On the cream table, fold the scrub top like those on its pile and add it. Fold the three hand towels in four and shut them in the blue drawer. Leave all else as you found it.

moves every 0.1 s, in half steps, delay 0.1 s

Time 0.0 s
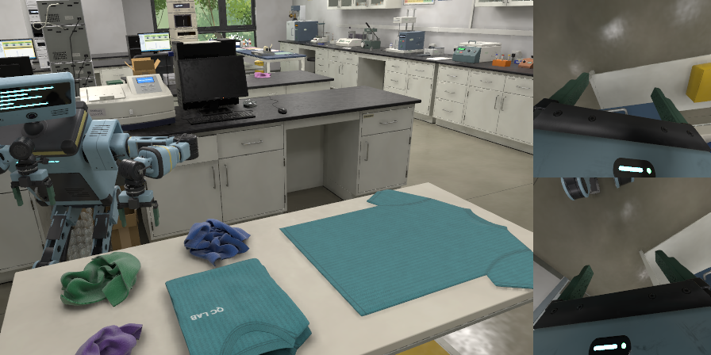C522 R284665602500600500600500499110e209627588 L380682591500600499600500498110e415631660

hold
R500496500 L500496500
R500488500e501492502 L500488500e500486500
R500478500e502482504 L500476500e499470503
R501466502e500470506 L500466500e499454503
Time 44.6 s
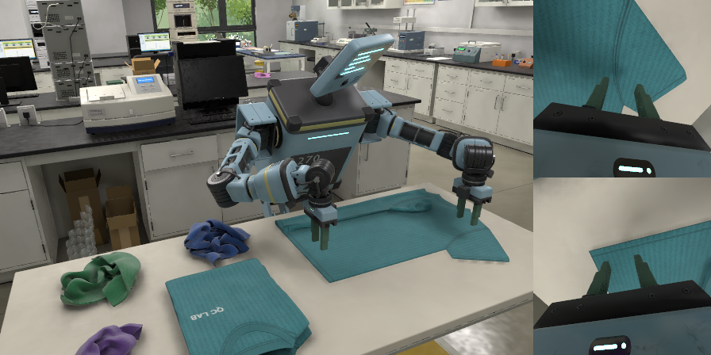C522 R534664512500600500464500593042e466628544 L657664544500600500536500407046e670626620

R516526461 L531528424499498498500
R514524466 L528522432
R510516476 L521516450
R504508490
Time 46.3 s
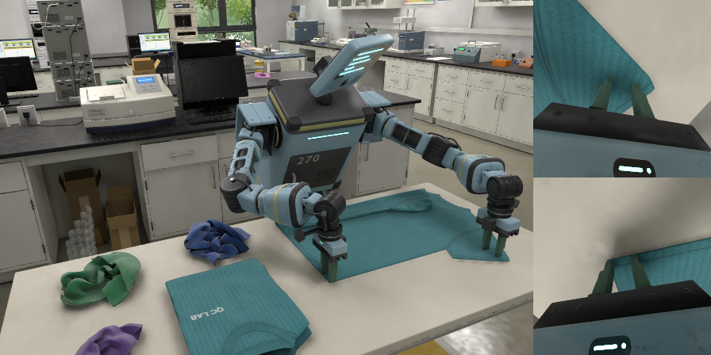C522 R539681500500600500463500593030e475632543 L668679525500600500537500407034e650623600

L501512502
L501510502
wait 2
R500508500500500500492 L500510500500500500492
hold
R500508500500500500492 L501510502500500500492
R499508498500500500492
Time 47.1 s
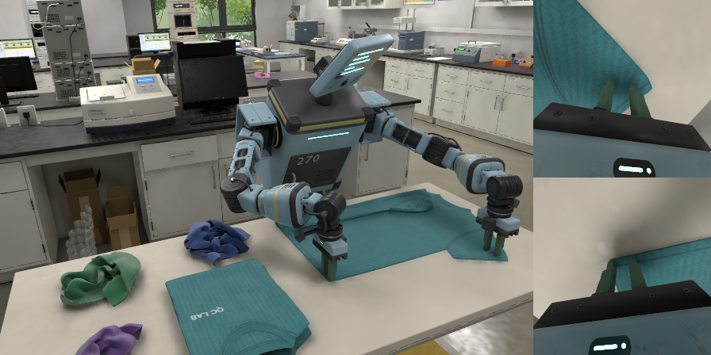C522 R539681500500600500463500593022e475632543 L668679525500600499537499407026e650624600

R499508498500500500492 L501510502503498501492
R499508498500500500494
R499508498500500500496 L500510500500500500495
R499508498500500500497
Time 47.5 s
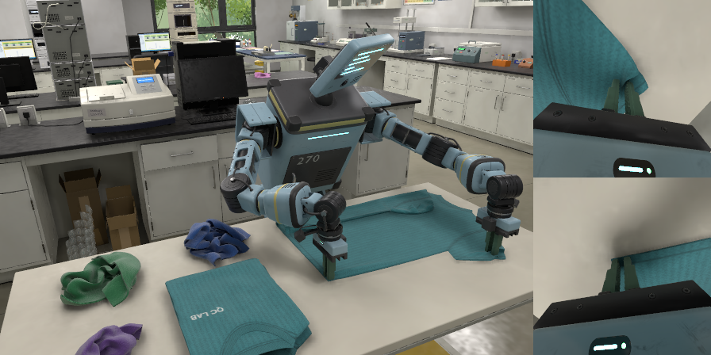C522 R539681500500600500463500593009e475632543 L668679525500600500537500407012e650623600

R500508500500500500497 L500510500502500499497
hold
hold
hold
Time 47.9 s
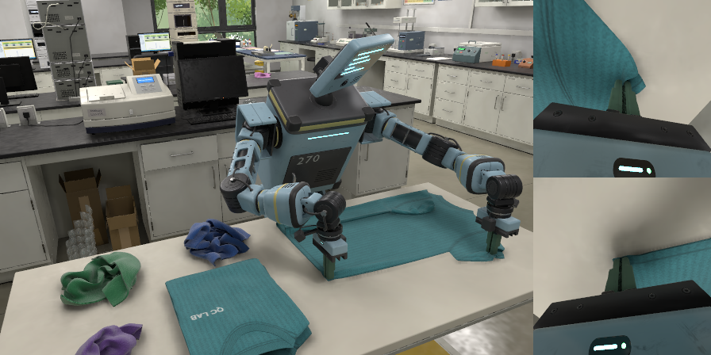C522 R539681500500600499463501593002e475632543 L668679525501600500537500407003e650624600

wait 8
R498494501498500501500 L500480504
R497478503496500500500 L497452508
R497470508492500497500 L495436515
R496472512492500497500 L490438524
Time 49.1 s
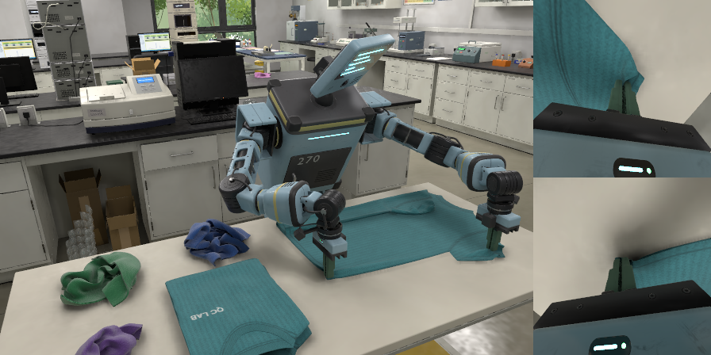C522 R539679500500600498463502593002e474632543 L668674526501600500537500407003e653622601

R493478514494500496500 L487444531
R494478516494500496500 L485450537501500502500e541490535
R492480518493500499500 L482452544e542490539
R491480521493500499500 L480454551
